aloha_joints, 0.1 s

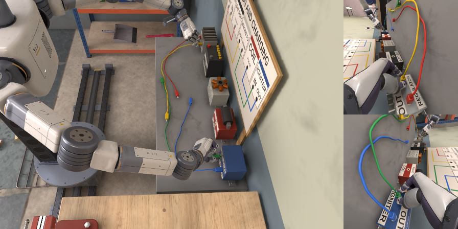R joints 91 41 -123 48 0 37 33, 768 -345 848, 74 -3 -68, 4 100 0, 3, tips 10 32 125, 17 54 126, 7 45 62, -10 43 56, -22 42 51. L joints 88 34 -124 36 3 49 28, 779 321 849, 74 -6 -67, 9 100 0, 1, tips 17 -37 124, 16 -60 126, 7 -45 62, -10 -43 56, -22 -42 51. Torso joints 617. Base. Camera 550 -772 1741, 6 57 -82, 100 -5 4
[1.534, 0.601, -2.164, 0.635, 0.057, 0.849, 0.495, 0.01, 0.017, -0.037, 0.124, 0.016, -0.060, 0.126, 0.007, -0.045, 0.062, -0.010, -0.043, 0.056, -0.022, -0.042, 0.051, 1.580, 0.716, -2.151, 0.844, -0.005, 0.648, 0.572, 0.03, 0.010, 0.032, 0.125, 0.017, 0.054, 0.126, 0.007, 0.045, 0.062, -0.010, 0.043, 0.056, -0.022, 0.042, 0.051, 0.617, 0.000, 0.000, 0.000]

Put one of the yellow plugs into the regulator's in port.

[1.500, 0.553, -2.154, 0.530, 0.069, 0.892, 0.496, 0.00, 0.018, -0.063, 0.112, 0.021, -0.032, 0.113, 0.007, -0.045, 0.062, -0.011, -0.042, 0.056, -0.022, -0.042, 0.050, 1.551, 0.664, -2.140, 0.751, 0.004, 0.693, 0.573, 0.00, 0.018, 0.067, 0.111, 0.022, 0.023, 0.111, 0.007, 0.044, 0.063, -0.010, 0.043, 0.056, -0.022, 0.042, 0.051, 0.617, 0.000, 0.000, 0.000]
